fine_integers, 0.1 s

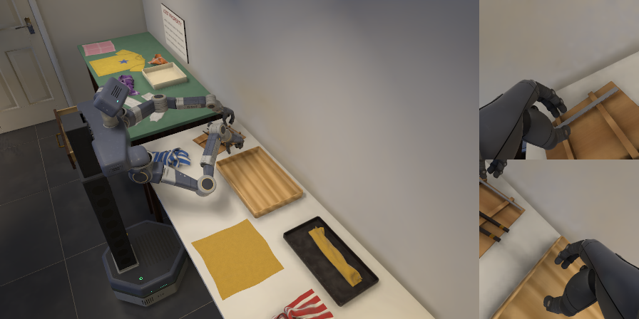R 621 -102 925, 4 1 -100, 98 19 4, 56, tips 15 12 125, 23 82 126, 6 83 126, -10 40 66, -21 39 60. L 745 196 877, 2 0 -100, -98 -21 -2, 20, tips 15 -29 124, 24 -65 126, 6 -65 125, -10 -40 66, -21 -39 60. Base. Camera -100 -1406 2159, 38 65 -66, 87 -50 0
62114,-10215,92467,19768,24056,509,5587,1464,1179,12456,2348,8237,12551,593,8295,12553,-961,4012,6568,-2071,3934,5961,74547,19554,87680,-24312,19626,-246,2019,1516,-2941,12423,2372,-6466,12571,612,-6453,12518,-990,-4035,6616,-2136,-3911,5967,0,0,0

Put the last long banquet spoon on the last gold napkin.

61832,-9790,92388,19694,24183,479,5600,1476,1108,12456,2350,8216,12550,598,8318,12547,-964,4014,6541,-2119,3925,5996,75147,20058,87052,-24487,19421,-237,2072,1500,-2865,12445,2384,-6482,12595,610,-6473,12526,-999,-4075,6559,-2089,-3904,5930,-4,-17,0
